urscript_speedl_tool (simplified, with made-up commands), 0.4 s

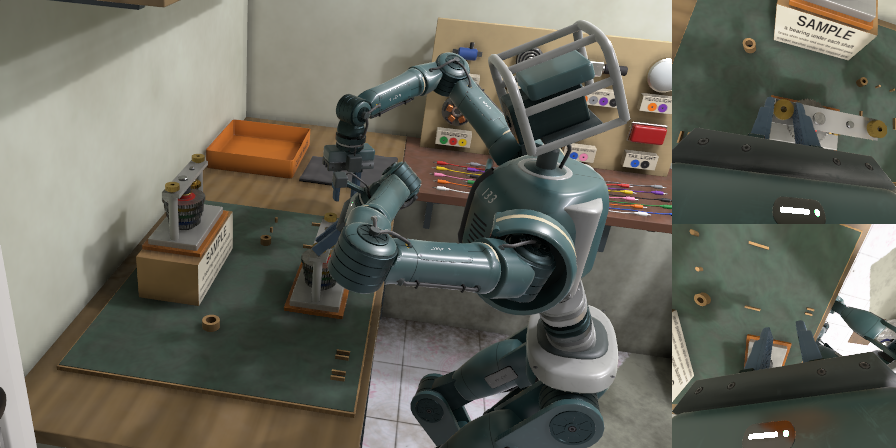R 72 670 1435, -1 100 0, 95 1 32, 34. L 20 652 1159, -66 74 10, 15 -1 99, 27. Base. Camera 825, 4 46 89, 100 -8 0

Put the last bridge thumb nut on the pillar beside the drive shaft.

right: speedl(in_tool([0.000, 0.000, 0.000, 0.00, 0.00, 0.00]), a=5)
right: rq_move(177)
left: speedl(in_tool([-0.007, 0.000, 0.008, 0.00, 0.00, 0.00]), a=5)
left: rq_move(255)
set_base([0.000, 0.000, 0.000])
